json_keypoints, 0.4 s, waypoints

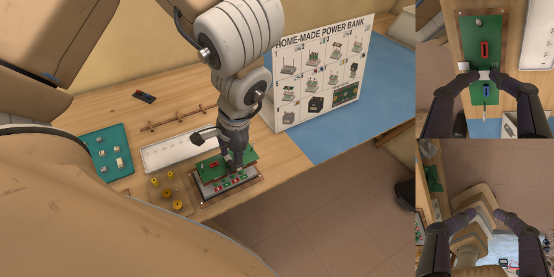R 302 -268 221, 0 0 -100, -50 -86 0, 25, tips 0 -21 146, 0 21 147. L 290 124 121, 1 -1 -100, 51 86 0, 12, tips 0 14 146, 0 -15 146. Base. Head 35 56. Camera 83 40 522, 46 32 -83, 57 -82 0
{"right": {"points": [301.5, -268.4, 341.5, 313.5, -248.8, 221.5, 290.7, -288.0, 221.4], "thumb": [0.0, -20.9, 145.9], "index": [0.0, 21.0, 147.0]}, "left": {"points": [288.1, 124.2, 240.9, 297.7, 137.3, 121.0, 281.3, 109.7, 120.9], "thumb": [0.0, 13.9, 145.6], "index": [0.0, -14.7, 146.1]}, "base": [0.0, 0.0, 0.000], "head": [0.608, 0.970]}

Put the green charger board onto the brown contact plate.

{"right": {"points": [301.6, -268.4, 341.4, 313.5, -249.1, 221.5, 290.9, -287.9, 221.4], "thumb": [0.0, -20.7, 145.9], "index": [0.0, 21.1, 147.0]}, "left": {"points": [287.7, 123.9, 234.3, 294.3, 131.8, 114.3, 284.2, 114.6, 114.3], "thumb": [0.0, -1.3, 139.2], "index": [0.0, 9.1, 135.1]}}
